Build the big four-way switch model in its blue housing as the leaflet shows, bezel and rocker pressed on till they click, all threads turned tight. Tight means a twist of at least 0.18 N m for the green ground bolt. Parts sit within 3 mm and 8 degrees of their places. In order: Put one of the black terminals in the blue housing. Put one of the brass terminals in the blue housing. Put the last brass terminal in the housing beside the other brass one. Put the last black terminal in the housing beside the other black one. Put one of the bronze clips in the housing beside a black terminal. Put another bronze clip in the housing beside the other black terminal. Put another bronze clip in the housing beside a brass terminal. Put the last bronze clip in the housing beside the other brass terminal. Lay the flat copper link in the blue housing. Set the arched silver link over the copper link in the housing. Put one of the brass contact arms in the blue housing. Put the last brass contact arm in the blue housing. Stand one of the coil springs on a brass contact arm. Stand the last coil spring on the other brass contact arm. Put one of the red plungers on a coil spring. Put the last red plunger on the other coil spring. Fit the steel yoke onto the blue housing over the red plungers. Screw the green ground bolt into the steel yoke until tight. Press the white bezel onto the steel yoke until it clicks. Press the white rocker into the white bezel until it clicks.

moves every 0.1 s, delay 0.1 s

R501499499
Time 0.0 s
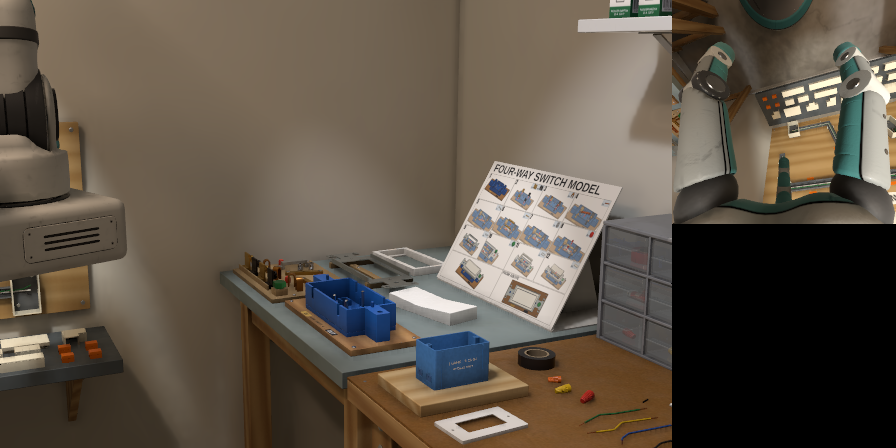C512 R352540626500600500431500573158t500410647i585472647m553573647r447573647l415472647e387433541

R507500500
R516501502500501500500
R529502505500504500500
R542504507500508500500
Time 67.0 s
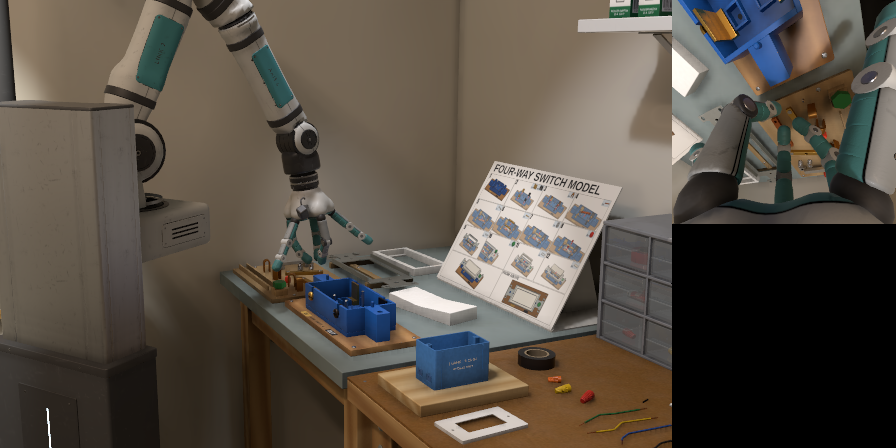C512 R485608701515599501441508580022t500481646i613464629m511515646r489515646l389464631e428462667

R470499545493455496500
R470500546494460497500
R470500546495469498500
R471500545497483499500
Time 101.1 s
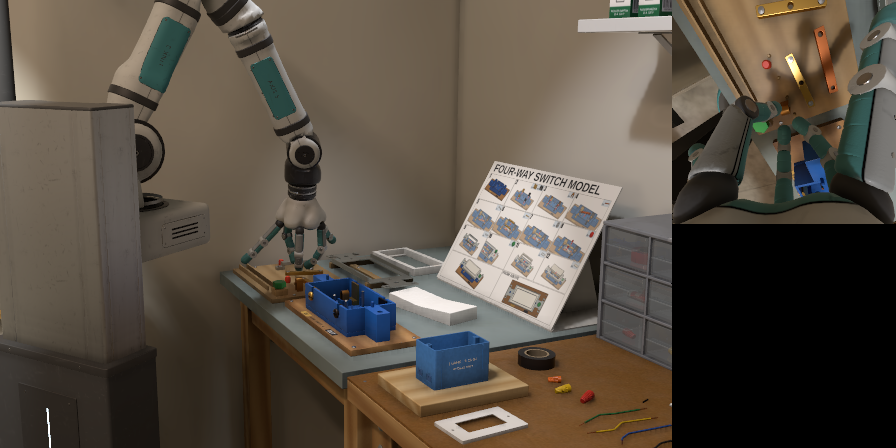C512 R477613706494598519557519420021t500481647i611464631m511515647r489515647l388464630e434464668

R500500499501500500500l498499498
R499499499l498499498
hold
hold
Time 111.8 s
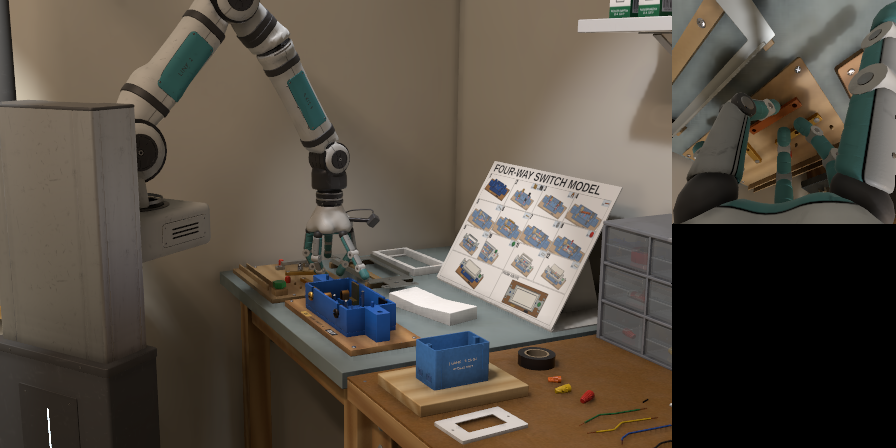C512 R494622718500600500407500464027t500478647i612464630m513517646r487517646l391465633e446476683

R500510499
R499506499
hold
hold
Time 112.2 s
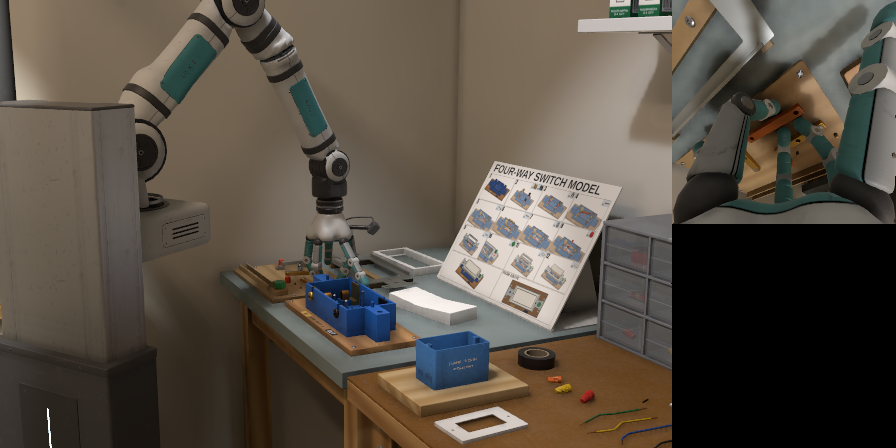C512 R494625718500600500407500464026t500479646i612464630m513517646r487517646l391465633e448478684

R499499499t500503500i501500499m498498500r502498500l496498496
Rt500505500m498497500r502497500
R499498499m498497500r503497500
Rt500505500m497496500r503496500
R500499499t500505500r503496500
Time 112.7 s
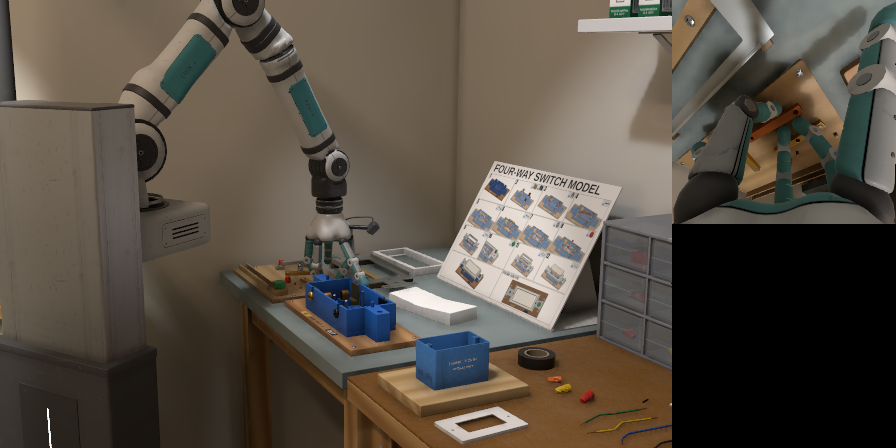C512 R494625718500600500407500464019t500483646i611464631m511515646r489515646l390464632e447478684

Rt500505500m497496500r503496500
Rt500505500m497496500r503496500
Rt500505497m498496497r503496497
Rt500514490i499500500m492489491r508488491l500501500
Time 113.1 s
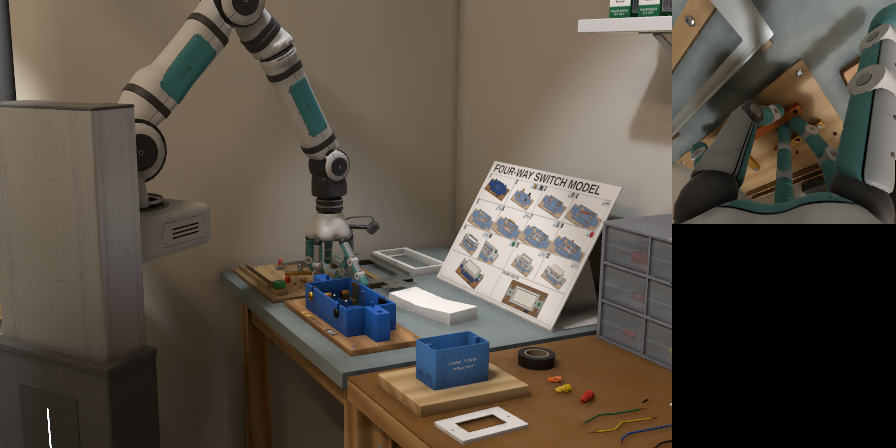C512 R494625718500600500407500464012t500487648i611464631m509512647r492512648l390464632e448478684

Rt500523482i497501503m488482485r512482484l503501503
Rt500524481i494502505m488483486r512481485l506502505
Rt500516489i495502504m491487490r509486489l505502504
Rt500517488i495501503m490486489r510486489l505501504
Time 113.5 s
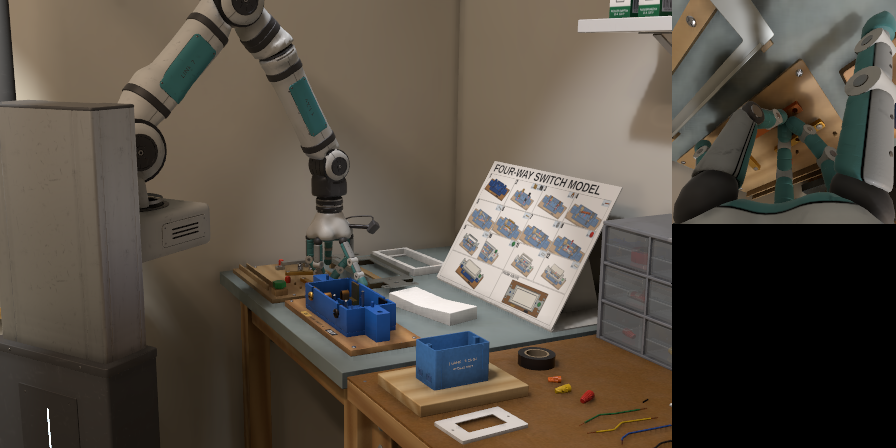C512 R494625718500600500407500464003t500493643i606466636m506509644r494509644l394466636e448478684

R499499499t500517487i496501503r510485488l504501503
R499490499t500518486i495502504m489485488l504501503
R500479498500502500500t500519486i494502504r511484487l502501501
R500465494500512500500i497501502l501501501
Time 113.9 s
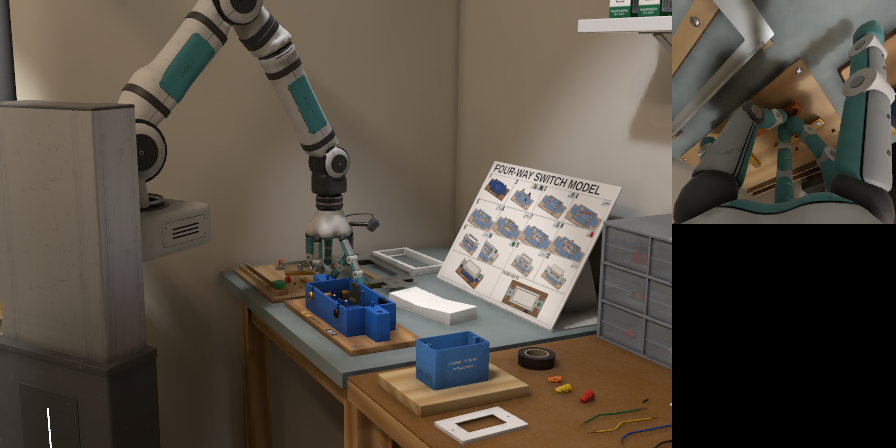C512 R494622718500600500407500464003t500492643i600467640m506509644r494509644l399467639e447477683

R501458489501525500500
R502465479501537500500i499500500m489484487l503501502
R503478469501546500500t500519485l501500501
R504490463501550500500
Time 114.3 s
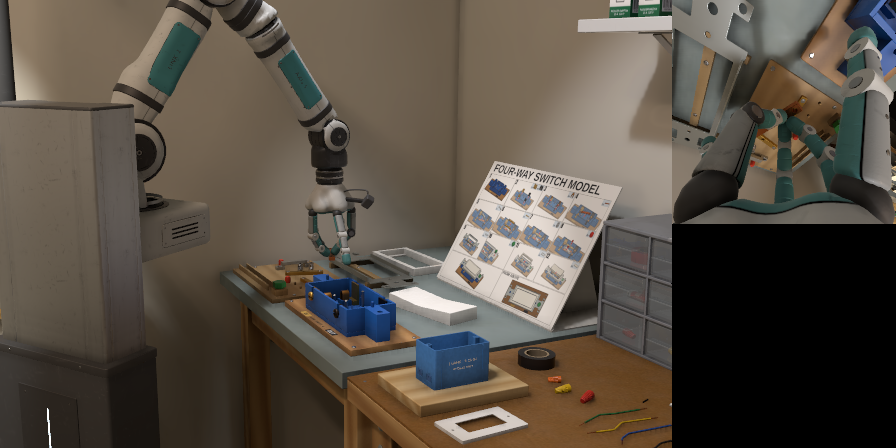C512 R494607711501600501400501507003t500492643i597468642m506509644r495509644l401468641e438469675

R504496461501550501500i496501502l500499500
R504499460501549501500
R503499460501550500500i496502502l500500499
R503499460501550500500
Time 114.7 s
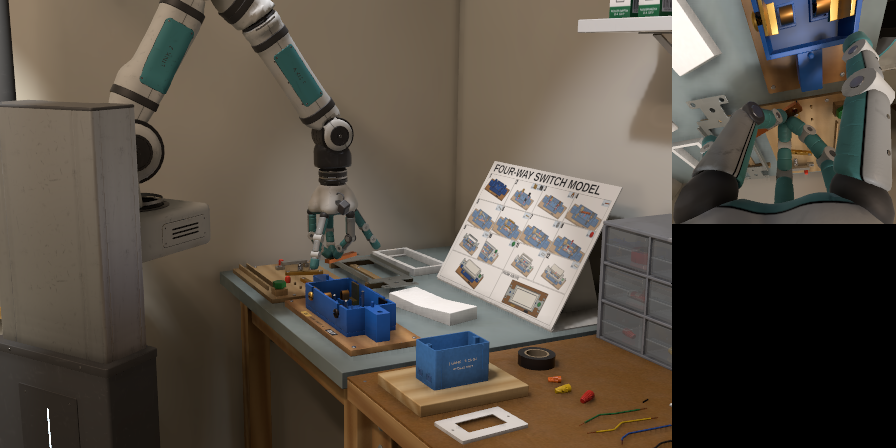C512 R496606694501600502432499573003t500492643i593469643m506509644r495509644l401467641e436465667

R503499460501550501500i497501501
R504499460501550501500
R504499460502549501500
R503500460502549501500
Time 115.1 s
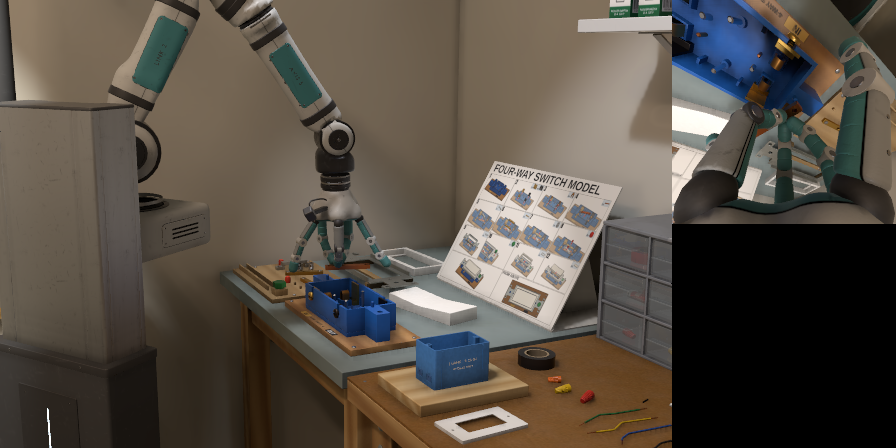C512 R498606677502600504501496600003t500492643i590471645m506509644r494509644l405469643e435464660

R503501461501549501500
R503507465501546501500
R503515471501539501500
R501521483501524501500
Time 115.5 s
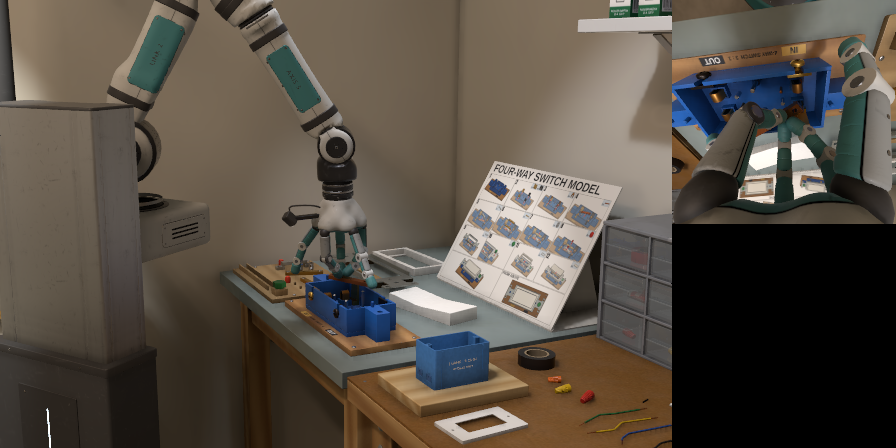C512 R499608661503600505566494575003t500492643i590471645m506509644r494509644l405469643e436464654

R500520494500509500500
R500512499
R499504500
hold
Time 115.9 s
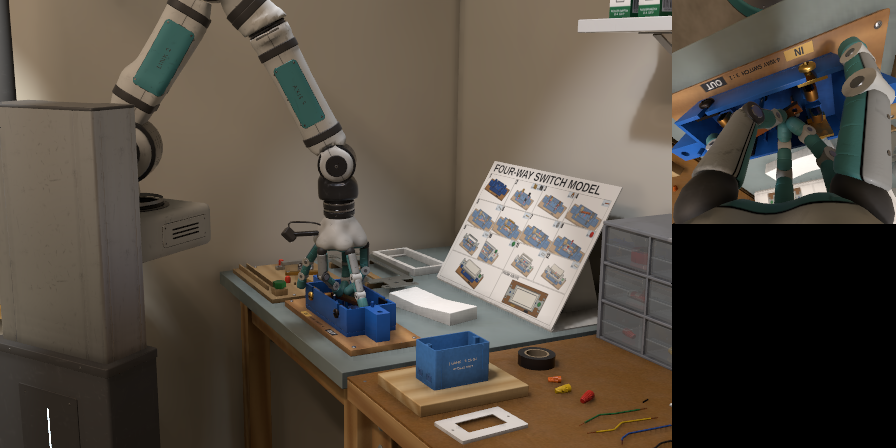C512 R500615658503600505576494565003t500492643i590471645m506509644r494509644l405469643e443467652

R499499500
hold
R499501500499500501500
R499503500
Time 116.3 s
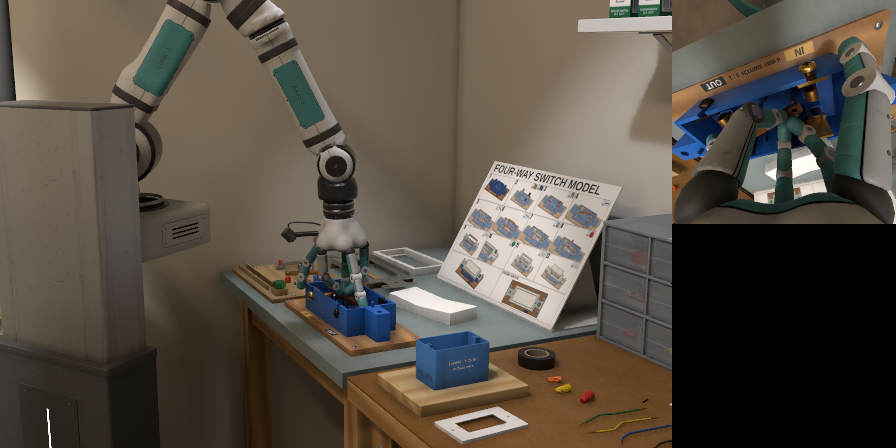C512 R500615658503600504576495565003t500492643i590471645m506509644r494509644l405469643e443467652

R499504500499500501500
R499504499
R499505499
R500504500
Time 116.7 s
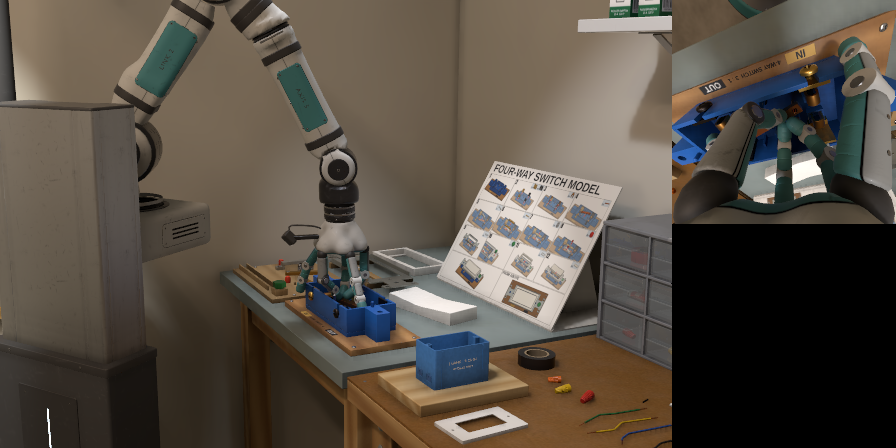C512 R500617658502600503576496565003t500492643i590471645m506509644r494509644l405469643e445468653

R499502500
R499501500
hold
hold
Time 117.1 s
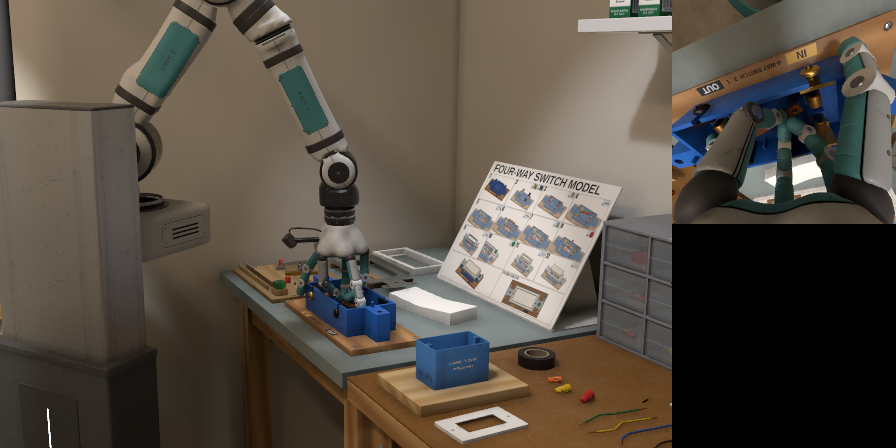C512 R500619658502600503576496565003t500492643i590471645m506509644r494509644l405469643e446469653

R499500500m489484487l496499497
Rt500513490i506498497m493489491r507488491l493498495
Rt500501498i513496492m499497498r501497498l487496490
Rt500492503i519494487m503504502r496504502l481494485
Rt500490504i514496491m504505503
R499498499i510497493r496506502l486495488
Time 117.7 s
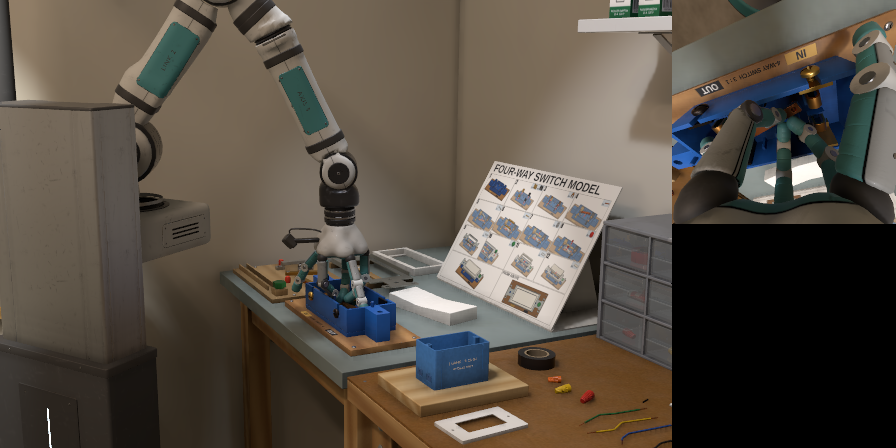C512 R500619659502600503576496565008t500489644i604466636m508510645r493510645l398467638e446469653

R500490498t500496501i506498496
R499480500500499500500i504499496m501501500l489496490
R495474512499497499500r500500501l488496489
R491475527499494499500i502499498
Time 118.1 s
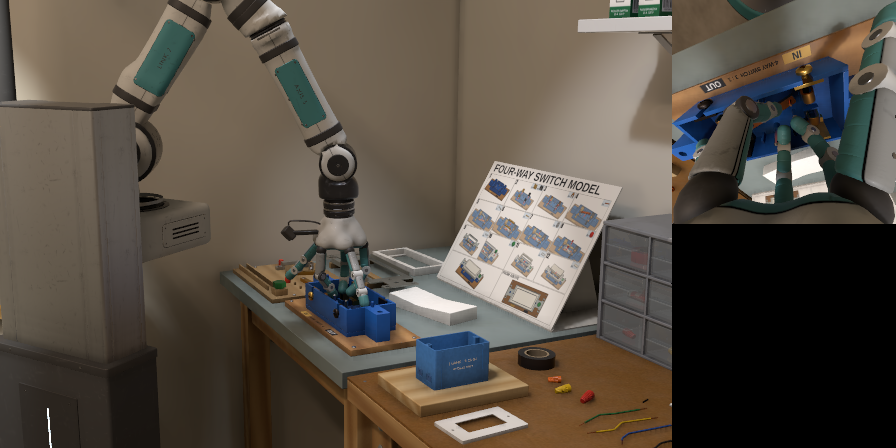C512 R499614660502600504575496566019t500482646i611464631m510514647r490515646l391464632e443467653

R486485541499488500500t500501500r500499500l498499498
R483495547499483500500l501501501
R483499550500480500500i501500499l502501502
R483499550500479500500
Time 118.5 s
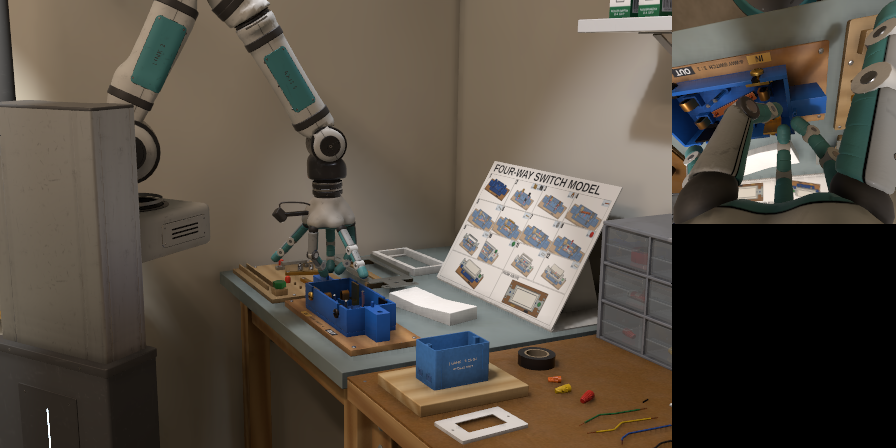C512 R493608677502600502560497580018t500483646i613463629m510514646r490514647l386463628e435463659

R482499550500479500500
R482499550500480500500
R482500550500480501500
R482500549500479501500
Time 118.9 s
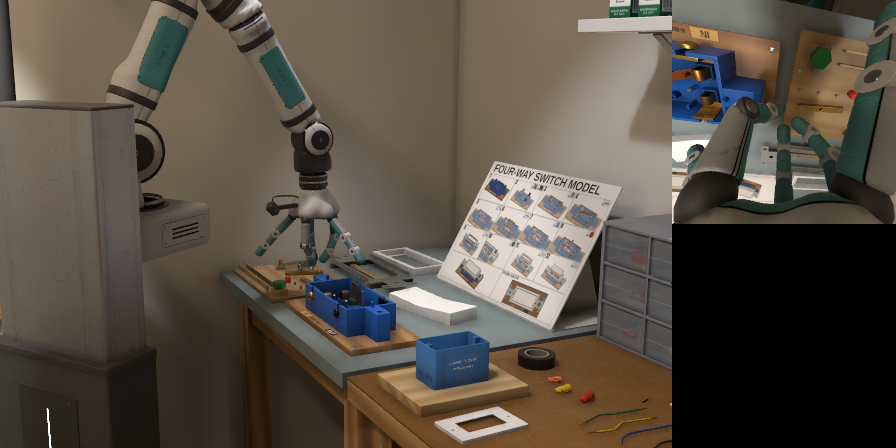C512 R484608702501600501529499596018t500483646i612464630m510514646r490514647l387463629e432464669

R483500549501479501500
R483499549501479500500
R483499550500480500500
R482499550500480501500
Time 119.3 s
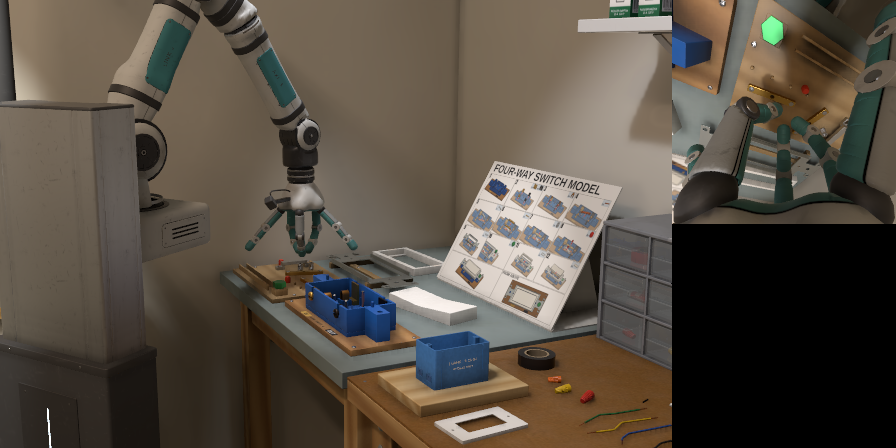C512 R478608721501600500502500600018t500483646i612464630m510514646r490514647l387463629e431466676

R482500549500479501500
R483500548501480501500
R484502546501483501500
R485506541501487500500
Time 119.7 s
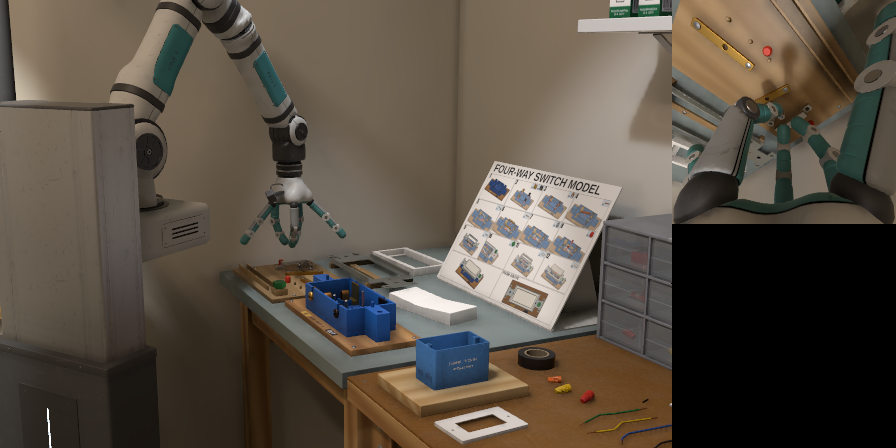C512 R470609743500600500472500596018t500483646i612464630m510514646r490514647l387463629e429469687

R491513525501492500500
R497518508
R500512499
R500503498
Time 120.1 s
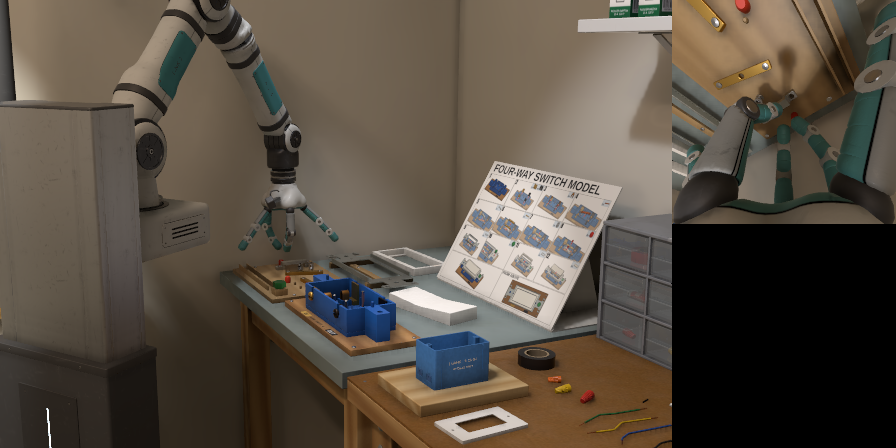C512 R467615752500600500463500593018t500483646i612464630m510514646r490514647l387463629e430475695

hold
R500499499500500500500
hold
R502500499t500498500m501501500r499502500
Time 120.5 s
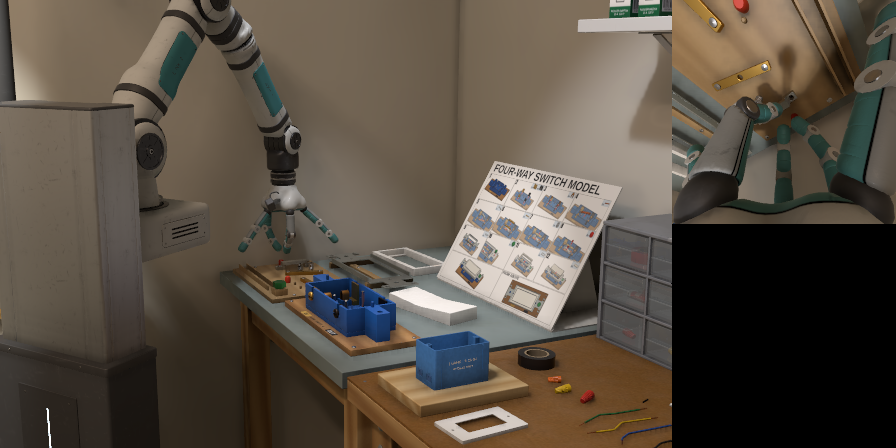C512 R467615752500600500463500593018t500483646i612464630m510514646r490514647l387463629e431475696

R507501501
R514503504
R520505507
R522507508
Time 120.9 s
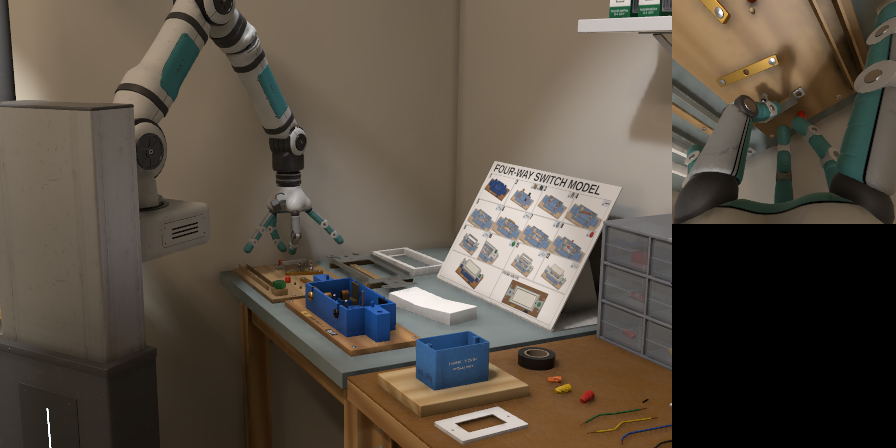C512 R471616754500600500463500593021t500482646i612464630m511515646r489515647l387463629e432477697

R517510506
R509513503
R503513500
R501510499
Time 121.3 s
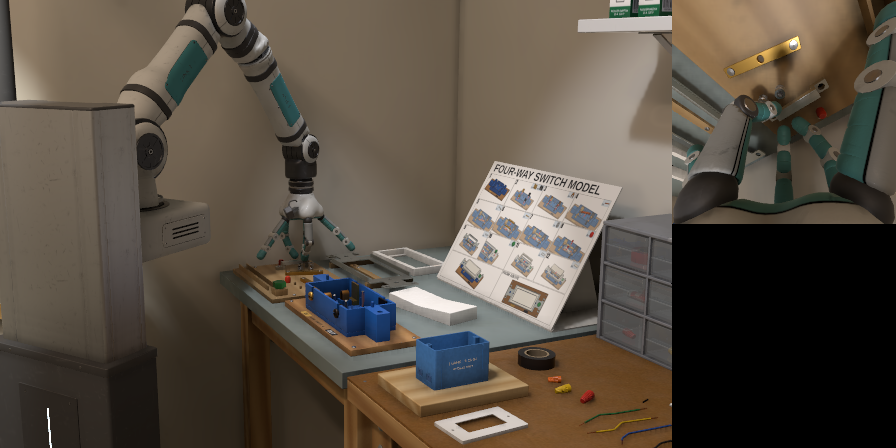C512 R477622756500600500463500593021t500481646i612464630m511515646r489515647l387463629e438483701

R500505498
R500501499
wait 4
R500499498
hold
